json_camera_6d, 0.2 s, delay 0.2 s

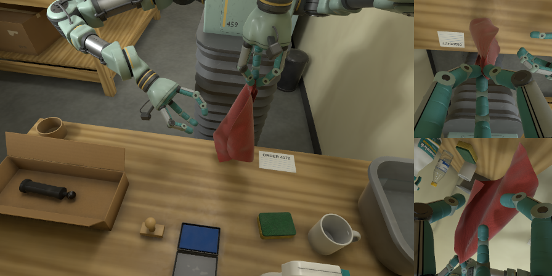R -34 -48 667, 76 64 13, 45 -66 60, 56, tips 0 -36 147, 31 18 147, -31 18 147. L 107 -133 530, -6 65 76, -89 30 -33, 5, tips 0 9 147, 8 -7 147, -9 -7 147. Camera 676, 6 -65 -75
{"right": {"position": [-0.034, -0.048, 0.667], "rotation": [-0.475, 0.396, 0.786, 0.451, -0.657, 0.604], "gripper": 0.056, "thumb": [0.000, -0.036, 0.147], "index": [0.031, 0.018, 0.147], "middle": [-0.031, 0.018, 0.147]}, "left": {"position": [0.107, -0.133, 0.530], "rotation": [0.447, 0.694, -0.565, -0.893, 0.305, -0.331], "gripper": 0.005, "thumb": [0.000, 0.009, 0.147], "index": [0.008, -0.007, 0.147], "middle": [-0.009, -0.007, 0.147]}}

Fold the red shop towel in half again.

{"right": {"position": [-0.025, -0.047, 0.663], "rotation": [-0.432, 0.434, 0.791, 0.452, -0.655, 0.606], "gripper": 0.056, "thumb": [0.000, -0.036, 0.147], "index": [0.032, 0.018, 0.147], "middle": [-0.031, 0.018, 0.146]}, "left": {"position": [0.111, -0.134, 0.529], "rotation": [0.393, 0.711, -0.582, -0.918, 0.264, -0.297], "gripper": 0.000, "thumb": [0.000, 0.005, 0.144], "index": [0.009, -0.005, 0.147], "middle": [-0.009, -0.005, 0.147]}}
